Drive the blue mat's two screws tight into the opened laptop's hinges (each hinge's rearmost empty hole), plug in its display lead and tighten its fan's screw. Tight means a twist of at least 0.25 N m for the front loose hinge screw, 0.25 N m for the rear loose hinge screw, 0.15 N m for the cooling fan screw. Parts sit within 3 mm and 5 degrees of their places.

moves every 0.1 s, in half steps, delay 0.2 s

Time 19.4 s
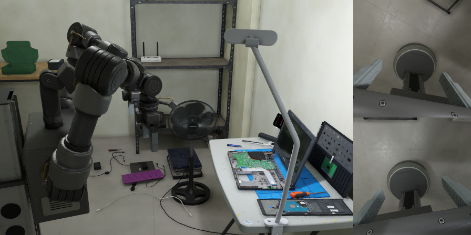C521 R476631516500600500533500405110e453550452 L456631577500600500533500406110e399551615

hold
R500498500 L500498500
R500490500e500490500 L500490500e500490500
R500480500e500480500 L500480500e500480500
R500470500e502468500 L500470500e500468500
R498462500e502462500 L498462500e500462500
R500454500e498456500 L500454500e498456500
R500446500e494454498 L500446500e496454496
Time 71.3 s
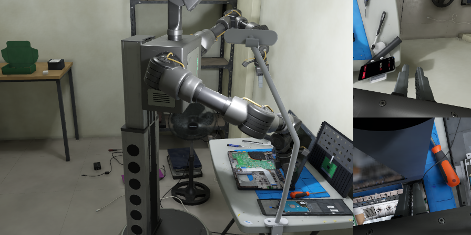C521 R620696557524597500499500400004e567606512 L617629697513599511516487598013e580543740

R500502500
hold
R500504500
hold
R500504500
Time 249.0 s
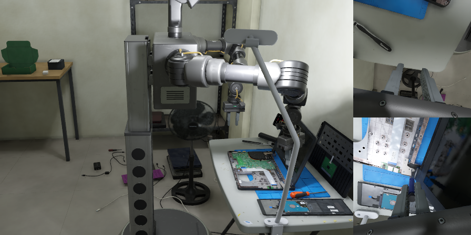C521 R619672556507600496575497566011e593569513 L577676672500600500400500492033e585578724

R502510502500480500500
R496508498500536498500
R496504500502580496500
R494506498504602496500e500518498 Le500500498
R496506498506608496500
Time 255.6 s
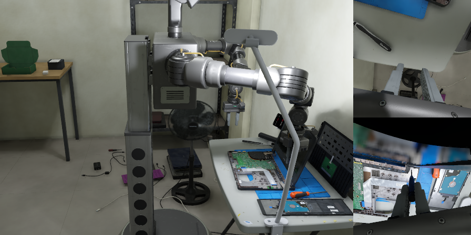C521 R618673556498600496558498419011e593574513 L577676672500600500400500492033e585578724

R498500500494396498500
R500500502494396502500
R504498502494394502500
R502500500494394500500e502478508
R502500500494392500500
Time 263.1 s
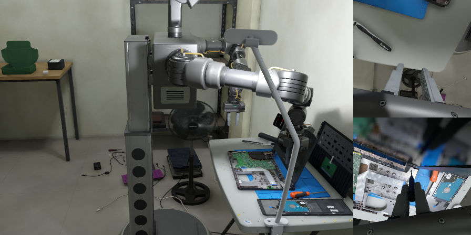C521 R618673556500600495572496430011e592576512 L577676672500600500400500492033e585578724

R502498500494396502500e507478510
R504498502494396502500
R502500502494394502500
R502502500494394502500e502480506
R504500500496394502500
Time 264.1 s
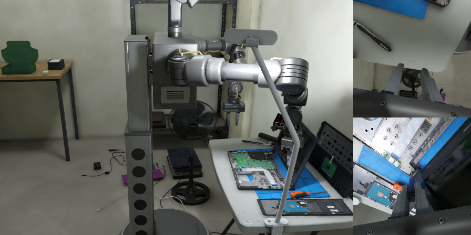C521 R619673556507600496555500584011e593568514 L577676672500600500400500492033e585578724

R496506500502580494500
R494506500504602494500
R496506500504606496500
R498506500506608498500
R498506500506610498500e500508502
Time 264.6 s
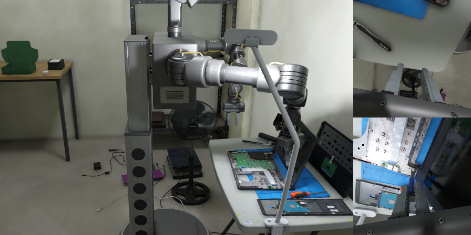C521 R618674556507599493593496537011e593573513 L577676672500600500400500492033e585578724

R498506498508610496500
R498506498506608496500
R500506498506608500500
R502504498506608504500e498518496
R504504498504608506500
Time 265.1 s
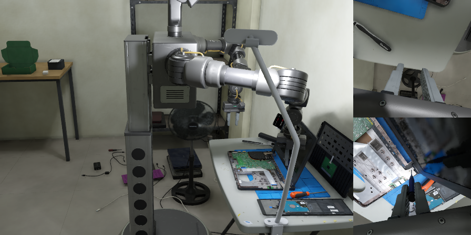C521 R618674556502600494585495448011e592577512 L577676672500600500400500492033e585578724

R504506500502608506500e500512502
R504504500502608504500
R504504500502600504500
R502504498500566502500
R502504498500530500500
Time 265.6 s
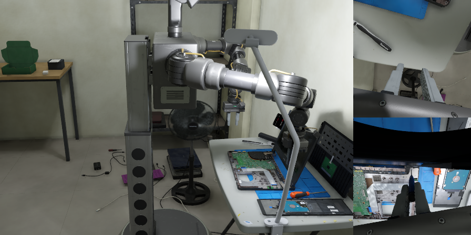C521 R619674556494600499511500401011e592580511 L577676672500600500400500492033e585578724

hold
hold
R500498500e504486506
R500492498498494500500e504472506
R498488498498460498500e507460510
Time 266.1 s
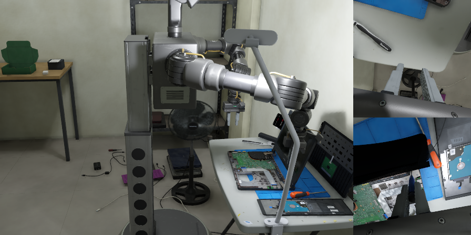C521 R619674556494600500498500400011e591581511 L577676672500600500400500492033e585578724

R496488500500424496500
R496486500498404496500
R496490500496402496500
R496490500496402494500
R494490498496400494500
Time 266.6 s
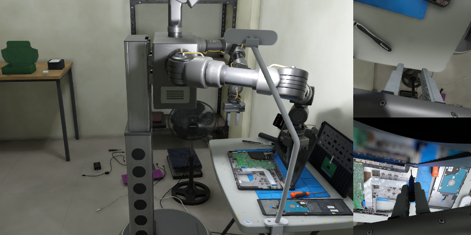C521 R618671556498600496555498416011e593573513 L577676672500600500400500492033e585578724

R496488498494400496500
R500490500494402500500
R506490504494400502500
R510492505494408502500e505476514
R508492505496440502500
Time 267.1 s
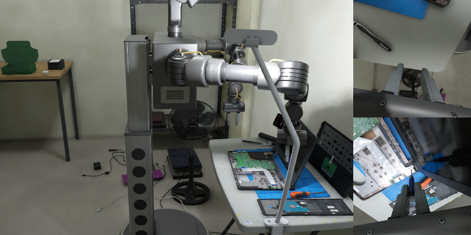C521 R618669556505600493599494488011e593568513 L577676672500600500400500492033e585578724

R502496502498476502500
hold
hold
R498506496498468498500
R496512496496436498500
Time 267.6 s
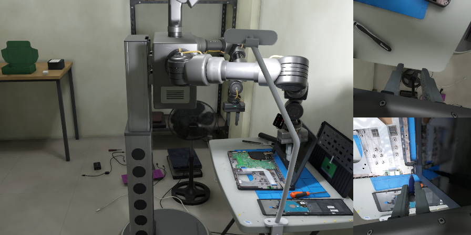C521 R619668557506600493599496515011e594566515 L577676672500600500400500492033e585578724

R498516498496422502500
R502516500496420504500
R506518500498418506500e500510498
R506518502498424506500e498516492
R504516500500452504500
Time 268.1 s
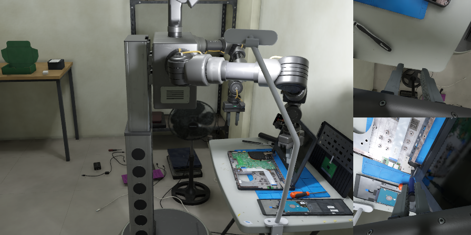C521 R619671556508600494571498571011e593567515 L577676672500600500400500492033e585578724

R500514500500488500500
R498506500502538496500
R494506500502578494500
R494506498504602494500
R496506498506606496500e502518502
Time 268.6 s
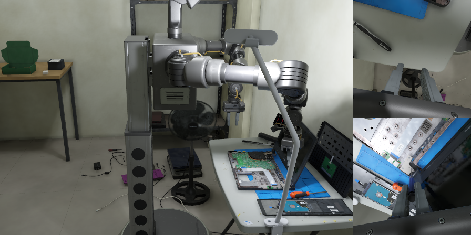C521 R619674556508599494574498567011e593571514 L577676672500600500400500492033e585578724

R498506498506608498500
R498506498506608498500
R496506498506606498500e502514502
R496506498506608498500
R500506498506608500500
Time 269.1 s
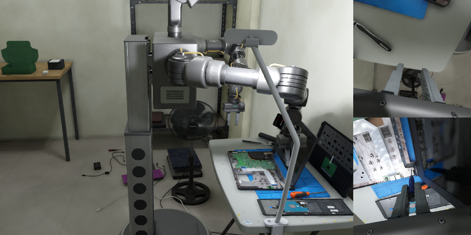C521 R618674556504600492598494482011e593574514 L577676672500600500400500492033e585578724

R502506498506610504500
R504506498504608506500e498518498
R504506500504608506500
R502506500502606504500
R502506498500600504500
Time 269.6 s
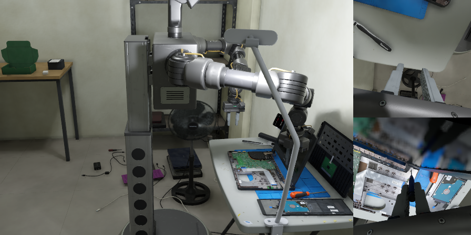C521 R619674556495600497544499410011e592578512 L577676672500600500400500492033e585578724

R502500498500566502500e496506492
R500496498500524500500
R498494498498466498500e504480506
R496496500498422496500
R496498500496398496500
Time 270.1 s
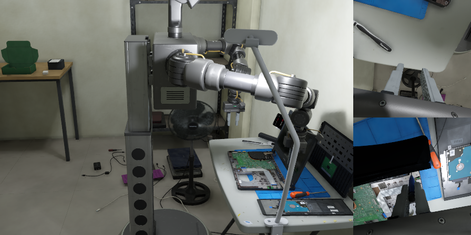C521 R619673556494600499508500400011e592579511 L577676671500600500400500492033e585578724

R498498500496396496500e507478514
R498500498496396494500
R496500500496394494500
R496500500494396496500e504478508
R502498502494394500500
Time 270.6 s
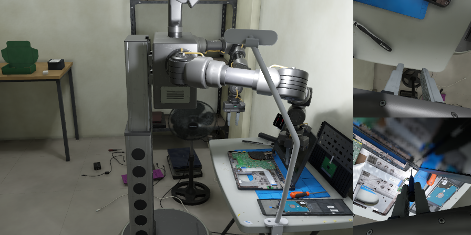C521 R618673556502600493583495445011e593574513 L577676672500600500400500492033e585578724

R504498502494394502500
R502500502494394502500
R502500500494396502500e502478506
R504500500494394502500
R506498502496394506500e498490494
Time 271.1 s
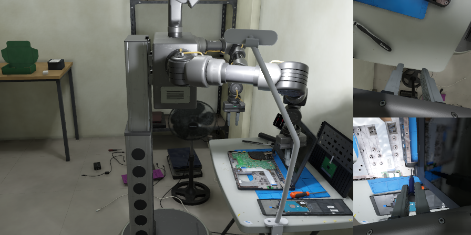C521 R618673556507599493594496533011e594569515 L577676672500600500400500492033e585578724

R506500502498402508500
R506504500498436504500
R502510500500480500500
R496510500502536496500
R492506498502580494500
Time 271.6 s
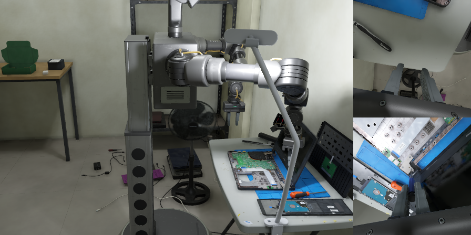C521 R620674556508600495555500584011e593568515 L577676672500600500400500492033e585578724

R494506498504602496500
R496506498506606498500
R496506498506606498500
R496506498506606498500
R496506498508608498500e500514498
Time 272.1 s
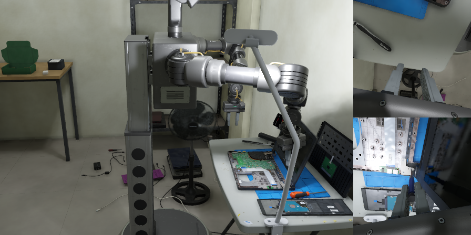C521 R619674556507599492598495519011e593573514 L577676672500600500400500492033e585578724

R496506498508610498500
R498506500506610500500e500512500
R502506500506608504500
R504506500504608506500
R504506500504608506500
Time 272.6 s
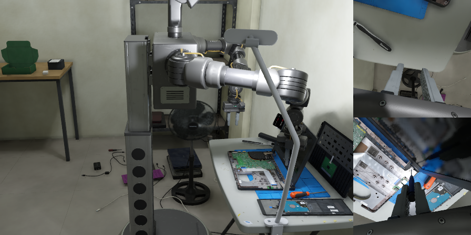C521 R618674556500600494574496433011e593576513 L577676672500600500400500492033e585578724

R504506498502608504500
R504506498502600502500e495518490
R502506498500568502500
hold
hold
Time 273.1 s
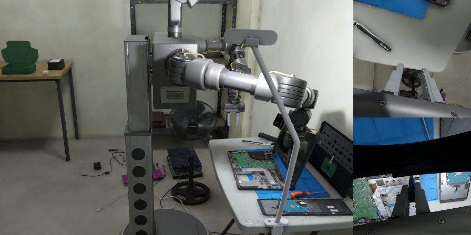C521 R619674556493600500501500400011e592581511 L577676672500600500400500492033e585578724

hold
R500498498
R500492498500496498500e502480500
R500488498500464498500e504464506
R496486500498426496500
R496488500498406496500
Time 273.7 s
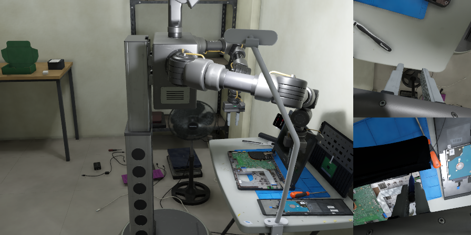C521 R619673556493600500502500400011e592577511 L577676671500600500400500492033e585578724

R496490500496402496500
R496490498496400494500e504470506
R494490500496400494500
R496490500494400496500
R500490502494402500500
